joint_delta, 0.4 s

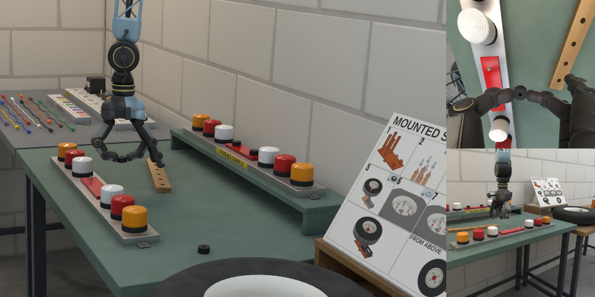R joints -6 73 3 111 41 -5 -13, 558 75 941, 0 0 -100, 93 -36 0, 21, tips 0 -24 158, 30 95 177, 0 20 160, -30 96 176. Torso joints 933. Camera -478 -1518 1448, 64 73 -24, 76 -65 5

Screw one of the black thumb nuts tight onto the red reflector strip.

R484498510529423473423485t500504499i500500500m500495498r500500500
